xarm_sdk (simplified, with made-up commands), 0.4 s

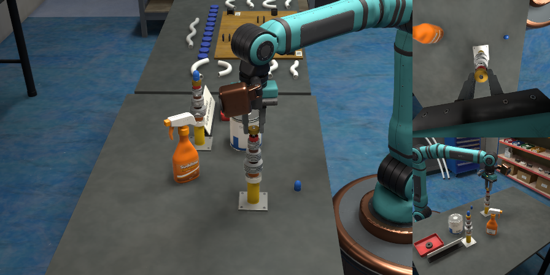R 645 241 239, 0 0 -100, -99 14 0, 28. Camera 939 1420 967, -12 -84 -53, -98 17 -4
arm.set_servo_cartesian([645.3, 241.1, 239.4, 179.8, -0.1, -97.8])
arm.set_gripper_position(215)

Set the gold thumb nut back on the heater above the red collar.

arm.set_servo_cartesian([645.1, 240.5, 231.0, 179.9, -0.1, -97.8])
arm.set_gripper_position(3)
